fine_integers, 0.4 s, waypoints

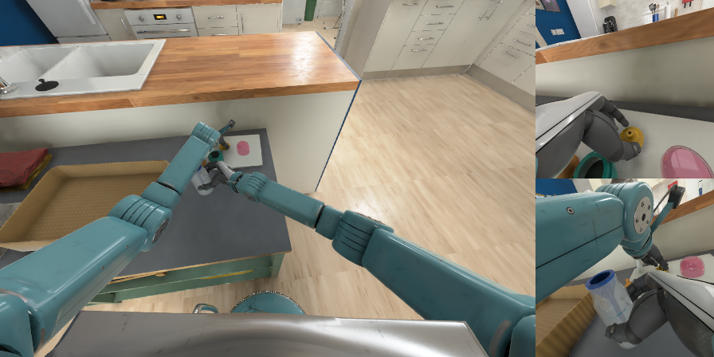R 522 233 61, -12 88 -45, 99 13 -1, 50, tips 16 13 124, 22 78 125, 5 79 125. L 725 202 38, 35 -32 -88, -67 -74 0, 20, tips 15 -21 124, 15 -70 125, 6 -43 75. Base. Camera 170 1 561, 58 1 -81, 2 -100 0
52165,23288,6061,-14278,-16164,-8614,5010,1624,1323,12449,2173,7804,12540,529,7861,12507,72528,20213,3827,26945,-10429,6816,2032,1506,-2146,12427,1531,-7016,12524,626,-4340,7463,0,0,0

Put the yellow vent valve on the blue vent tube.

52176,23273,5943,-14299,-16147,-8577,3512,2006,6014,10763,2014,4602,11635,525,6070,12014,72546,20234,3795,26942,-10417,6819,1655,1498,-2540,12441,1522,-6775,12519,624,-4349,7368,1,-2,0
